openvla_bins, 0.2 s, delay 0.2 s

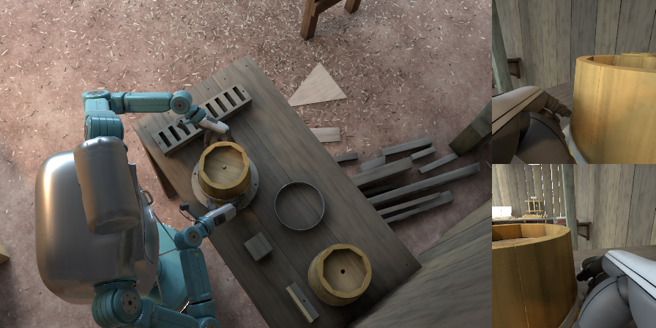R -66 115 1676, 5 -43 90, 98 -15 -12, 71, tips 15 -12 123, 15 106 124, 6 44 75. L -81 -41 1743, 17 90 41, -98 13 12, 71, tips 15 12 123, 16 -105 124, 6 -43 74. Base. Camera 1683, 2 -35 -94

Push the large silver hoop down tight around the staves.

127 123 130 128 128 128 191 129 128 128 128 128 128 128 128 128 128 132 126 129 128 128 163 128 128 128 128 128 128 128 128 128 128 128 128
